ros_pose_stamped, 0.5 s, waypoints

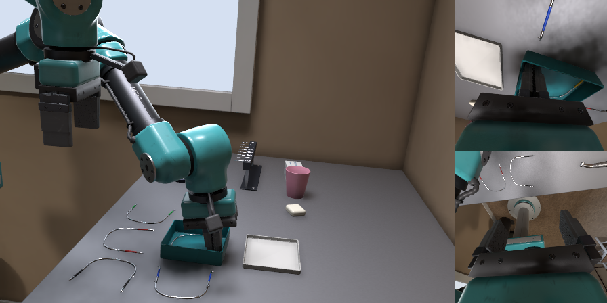R 546 -217 260, 0 0 -100, 0 -100 0, 94. L 759 -101 21, 17 1 -99, -99 -2 -17, 2. Camera 815 -846 443, -6 95 -30, 99 8 6
right_pose: {position: {x: 0.5461, y: -0.2167, z: 0.2600}, orientation: {x: 1.000, y: 0.000, z: 0.000, w: 0.000}}
right_gripper: {position: 0.0940}
left_pose: {position: {x: 0.7586, y: -0.1012, z: 0.0209}, orientation: {x: -0.710, y: 0.699, z: -0.057, w: 0.060}}
left_gripper: {position: 0.0019}

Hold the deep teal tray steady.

right_pose: {position: {x: 0.5460, y: -0.2167, z: 0.2601}, orientation: {x: 1.000, y: 0.000, z: 0.000, w: 0.000}}
left_pose: {position: {x: 0.7586, y: -0.1013, z: 0.0159}, orientation: {x: -0.710, y: 0.699, z: -0.057, w: 0.065}}
left_gripper: {position: 0.0119}
